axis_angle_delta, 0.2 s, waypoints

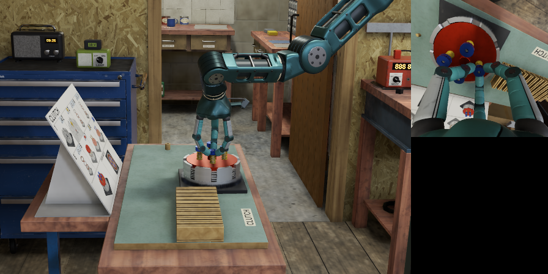R 556 111 122, 0 0 -100, 8 100 0, 17, tips 0 -18 151, 14 8 151, -13 8 151. Base. Camera 555 1655 597, 1 -96 -27, -100 -2 2

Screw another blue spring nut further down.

position: -0.1 -0.1 0.1; rotation: 0.00 0.00 -1.00 3.5; gripper: 0.4; thumb: 0.0 -0.1 0.0; index: 0.1 0.0 0.0; middle: -0.1 0.0 0.0
base: 0.0 0.0 0.0
